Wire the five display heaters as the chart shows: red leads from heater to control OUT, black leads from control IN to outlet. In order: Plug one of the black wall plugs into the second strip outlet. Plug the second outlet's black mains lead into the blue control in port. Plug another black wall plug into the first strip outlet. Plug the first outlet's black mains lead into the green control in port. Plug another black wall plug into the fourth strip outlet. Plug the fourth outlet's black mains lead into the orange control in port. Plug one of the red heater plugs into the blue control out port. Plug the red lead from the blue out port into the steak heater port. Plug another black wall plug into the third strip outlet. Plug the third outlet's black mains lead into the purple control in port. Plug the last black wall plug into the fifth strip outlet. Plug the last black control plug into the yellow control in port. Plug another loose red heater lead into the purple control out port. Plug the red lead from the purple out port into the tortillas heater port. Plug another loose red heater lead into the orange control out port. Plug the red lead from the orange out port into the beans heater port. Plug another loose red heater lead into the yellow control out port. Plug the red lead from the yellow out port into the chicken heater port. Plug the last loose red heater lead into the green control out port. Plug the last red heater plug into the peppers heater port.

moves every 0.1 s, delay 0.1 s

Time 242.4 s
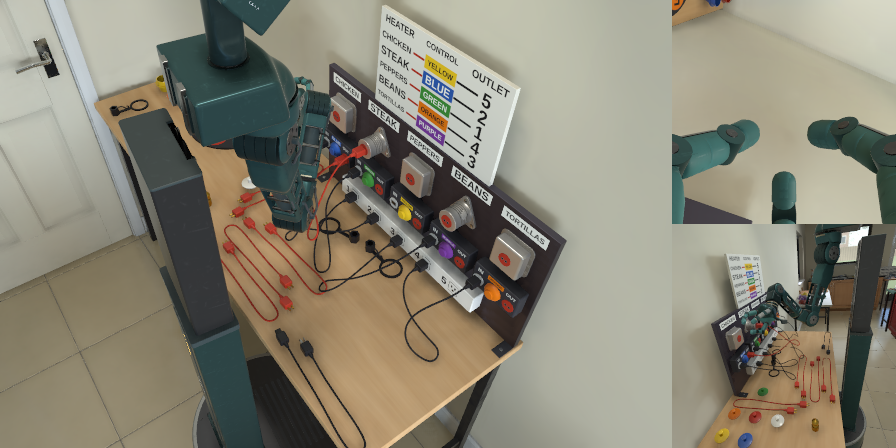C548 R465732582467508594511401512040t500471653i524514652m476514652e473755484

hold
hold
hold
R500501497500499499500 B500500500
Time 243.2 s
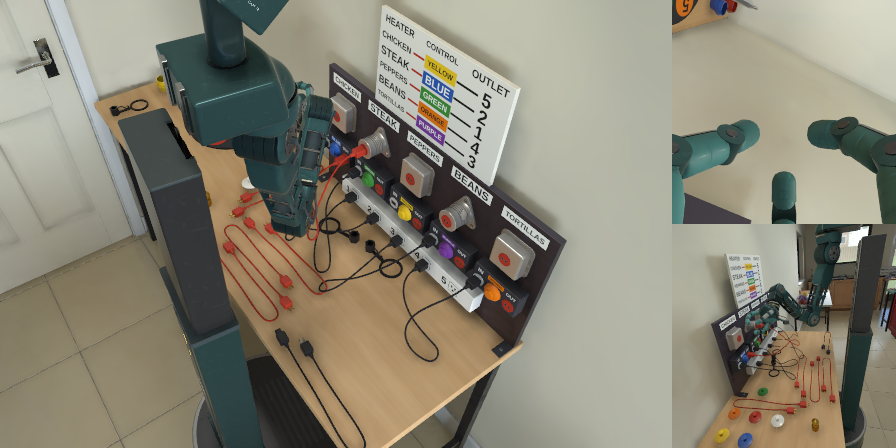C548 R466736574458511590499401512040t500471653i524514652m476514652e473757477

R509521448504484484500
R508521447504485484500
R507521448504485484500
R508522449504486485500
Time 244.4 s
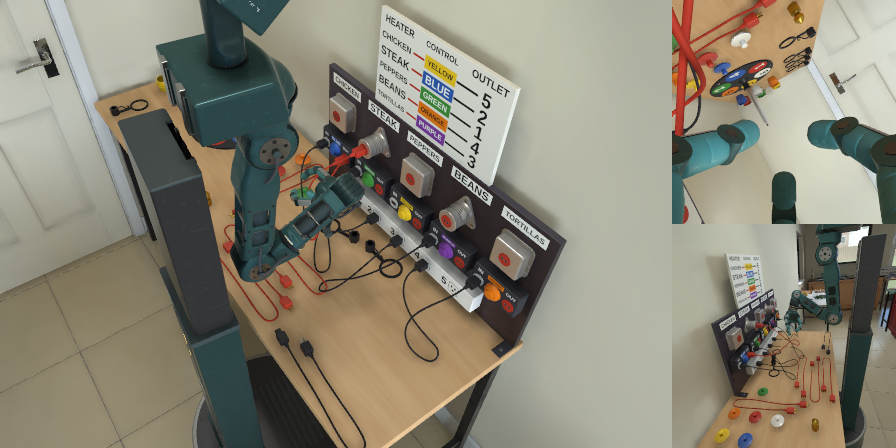C548 R481770512437543565439421493040t500471653i524514652m476514652e450759452

R517539460486502495500
R515539458484505498500
R512538456483507501500
R509537455482508504500
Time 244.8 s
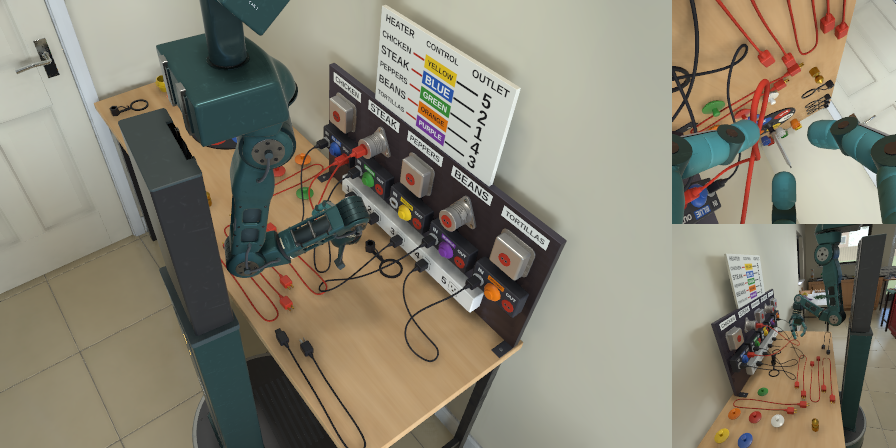C548 R487784496442557558434425508040t500471653i524514652m476514652e447758454

R507536453481509507500
R506534451480510508500
R504531449480511510500
R501529447480512512500
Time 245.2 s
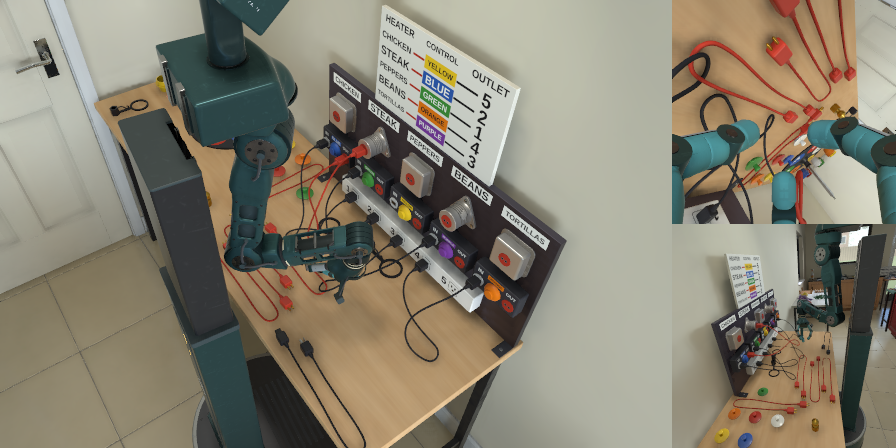C548 R490799476443566549444425536040t500471653i524514652m476514652e448759458

R499526446480514515500
R497523445481516517500
R494519446482517518500
R492515448483518519500
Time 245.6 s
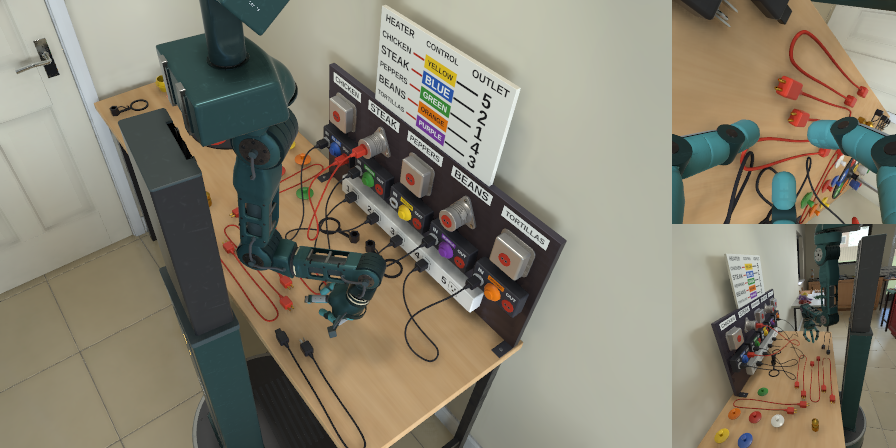C548 R489810454439566544470429564040t500471653i524514652m476514652e457760460

R491511452485520519500
R490509457487522518500
R489508462488523518500
R489507467489523517500
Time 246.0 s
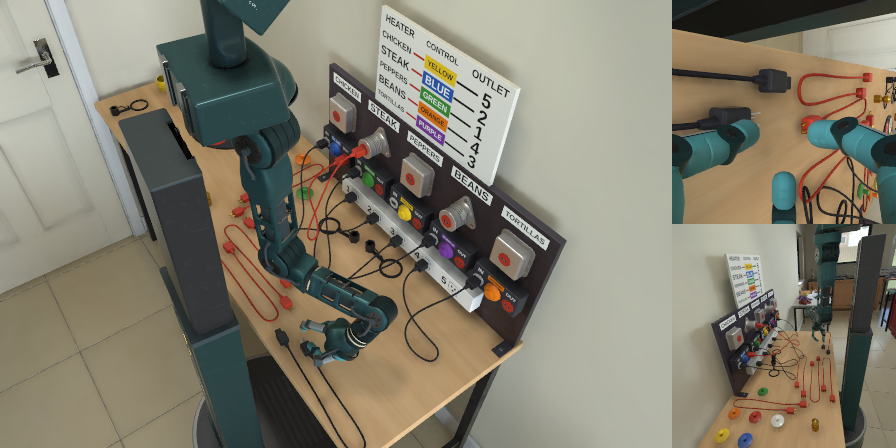C548 R484816432436556553516443580040t500471653i524514652m476514652e473760451

R490507475492520513500
R492507483494515509500
R496504491496508505500
R499501497
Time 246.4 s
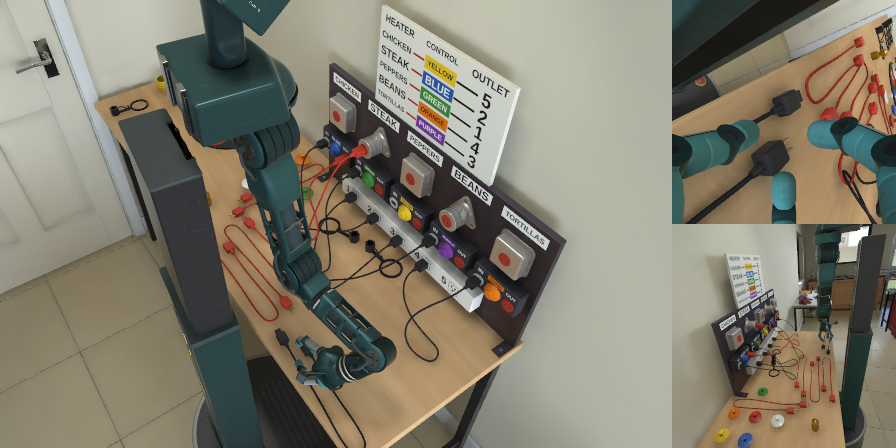C548 R481818423442551564546456577040t500471653i524514652m476514652e479758443

hold
hold
R501503511499501500500
R503506521499502500500
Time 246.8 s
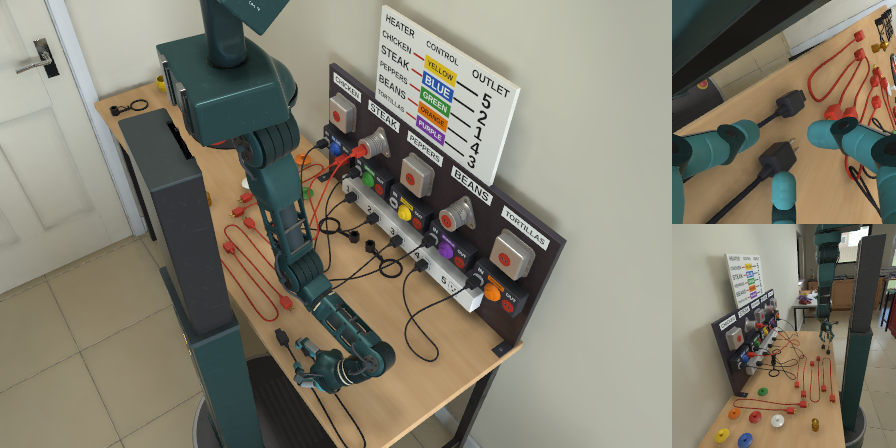C548 R481819423443551564547457577040t500471653i524514652m476514652e478758444

R503507526500503500500
R503509525
R502515516
R501520505500501500500
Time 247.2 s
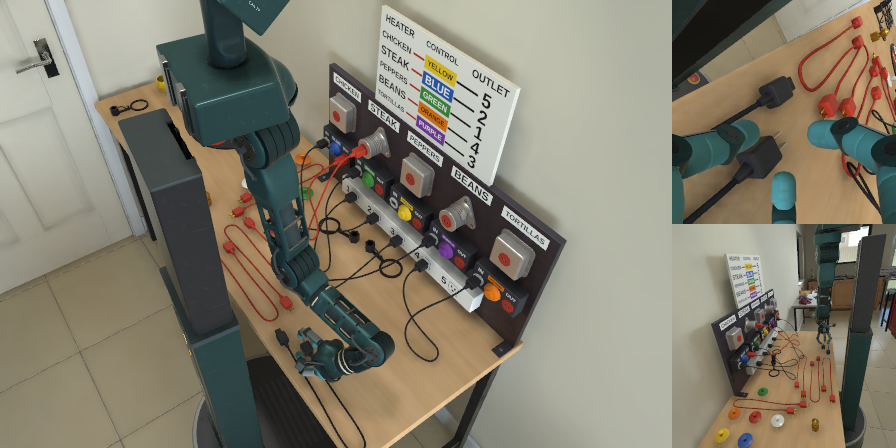C548 R482822432444552565549457576040t500471653i524514652m476514652e476759448

R501517499
R501511499
R500505500
hold
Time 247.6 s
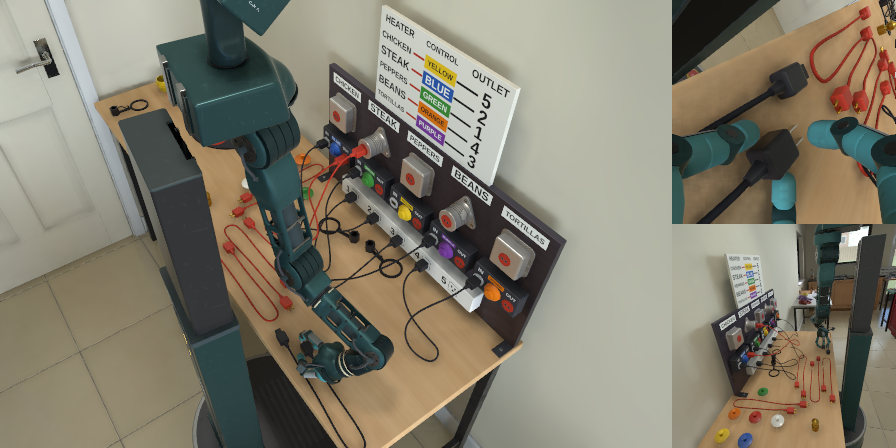C548 R482828434444551566550457575039t500472652i524514652m476514652e479758446

R500501501499500499500
Rt500505500i496498500m504498500
hold
R500501500t500505500i496498500m504498500
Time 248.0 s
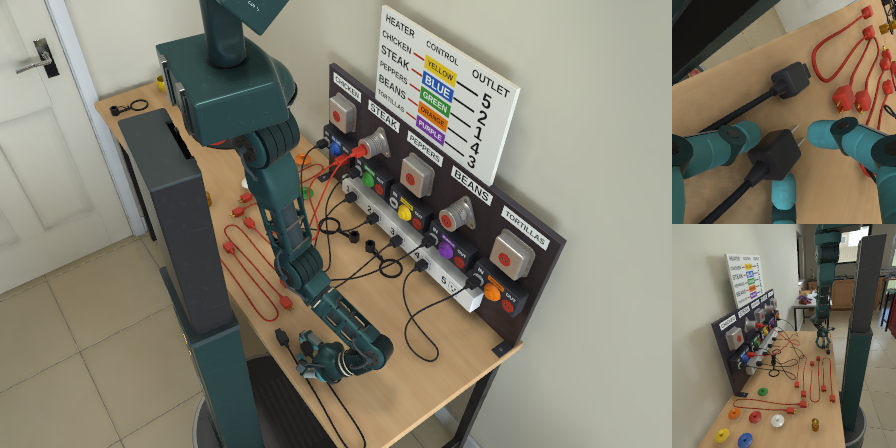C548 R482828434445552565550458576037t500474652i524514652m477513652e478759446

Rt500505500i496497500m504498500
Rt500499500i496498500m499500500
Rt500499500i496497500
Ri496497500
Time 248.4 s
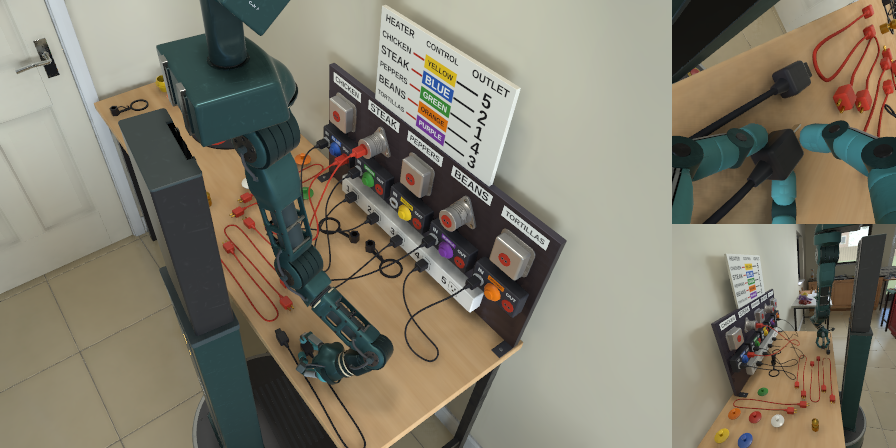C548 R482829434445552565550457576029t500477653i518511653m479512653e478759446

Ri496497500
Ri495497500
Ri495497500
Ri495497500
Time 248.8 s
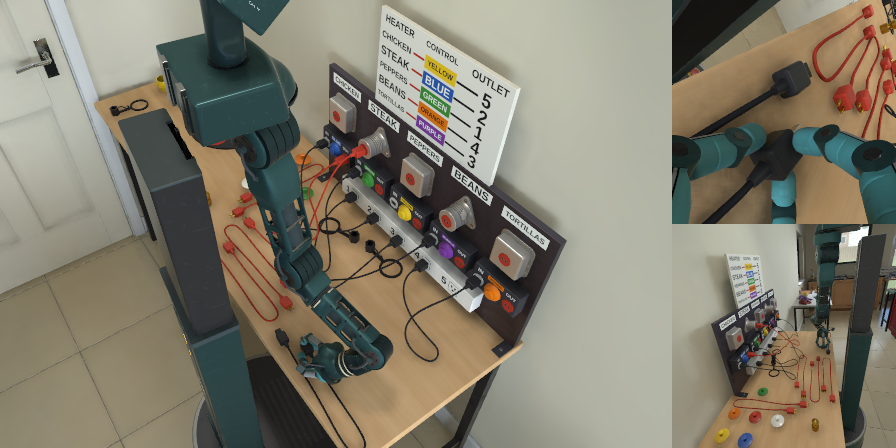C548 R482829434445552565550458576026t500476653i513508653m479512652e478759446

Rt500502499i499499499m501500500
Rt500510496i489494493m511494495
Rt500517492i480488486m520488489
Rt500518491i478487484m523487487
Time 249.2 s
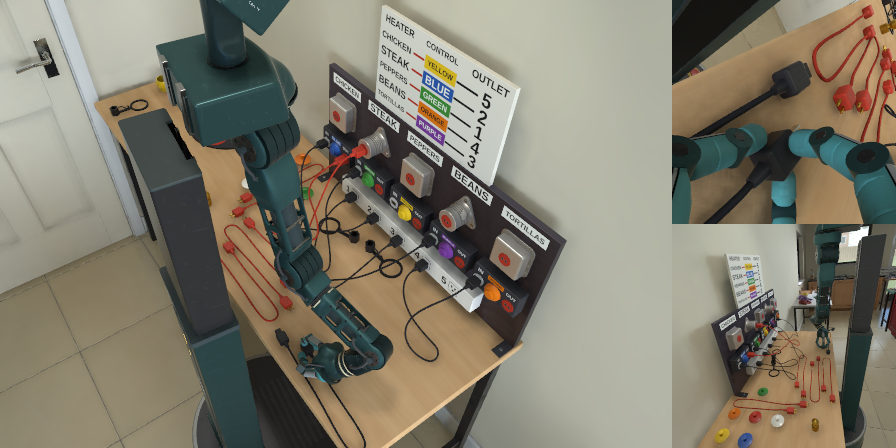C548 R482829434445552565550458576022t500478652i511506652m479512652e478759446

Rt500514494i481489488m519489490
R500498500t500516493i480488486m522488488
R500494500t500518491i478487484m524486486
R500489500t500519491m525486485
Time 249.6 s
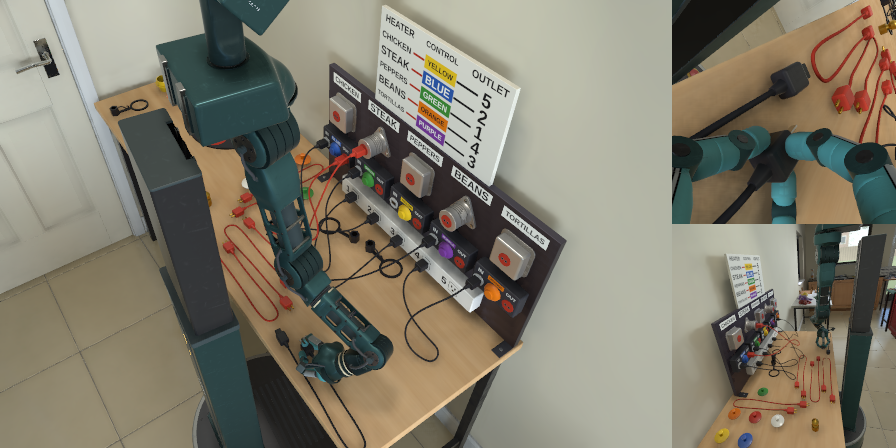C548 R482828434445552565550457576018t500480651i508504651m480511651e478759446

R500484500t500517492i486492490m523487487
R500486500t500513494i491495495m518489491
R500493500
Ri491495495m518489490
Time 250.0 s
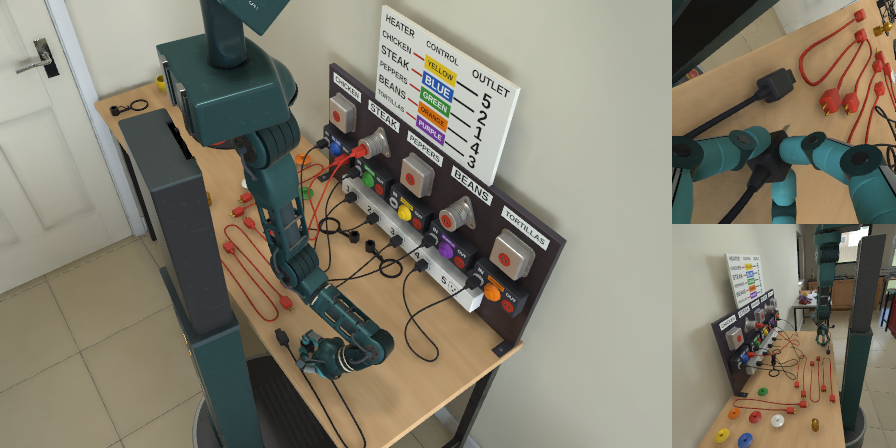C548 R482822434445552565550458576016t500480652i505503649m480511652e476759448

R500499500m518488490
hold
Ri492496495m518488490
R506497499502500495500t500515493i490495494m519487489
